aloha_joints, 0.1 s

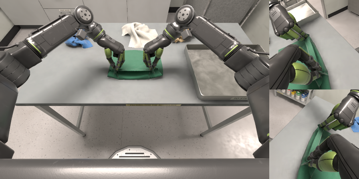R joints 69 28 -65 72 106 -84 -45, 488 -77 884, -28 1 -96, 1 100 1, 0, tips 14 40 126, 22 50 126, 6 51 127, -11 42 56, -22 42 51. L joints 73 29 -72 70 112 -81 -48, 489 81 881, -30 -1 -95, 0 100 -1, 0, tips 15 -38 125, 25 -48 125, 8 -49 127, -10 -43 56, -22 -42 51. Torso joints 372. Base. Head 0 58. Camera 93 0 1326, 53 0 -85, 0 -100 0
[1.277, 0.499, -1.265, 1.221, 1.955, -1.421, -0.832, 0.00, 0.015, -0.038, 0.125, 0.025, -0.048, 0.125, 0.008, -0.049, 0.127, -0.010, -0.043, 0.056, -0.022, -0.042, 0.051, 1.211, 0.483, -1.139, 1.251, 1.849, -1.464, -0.781, 0.00, 0.014, 0.040, 0.126, 0.022, 0.050, 0.126, 0.006, 0.051, 0.127, -0.011, 0.042, 0.056, -0.022, 0.042, 0.051, 0.372, 0.000, 0.000, 0.000, -0.002, 1.013]

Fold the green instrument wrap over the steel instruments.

[1.277, 0.456, -1.265, 1.124, 1.965, -1.454, -0.871, 0.00, 0.019, -0.071, 0.110, 0.020, -0.037, 0.119, 0.004, -0.033, 0.117, -0.010, -0.043, 0.056, -0.021, -0.042, 0.051, 1.215, 0.442, -1.142, 1.154, 1.862, -1.494, -0.820, 0.00, 0.019, 0.075, 0.110, 0.019, 0.034, 0.119, 0.004, 0.033, 0.117, -0.011, 0.043, 0.056, -0.021, 0.042, 0.051, 0.372, 0.000, 0.000, 0.000, -0.002, 1.012]
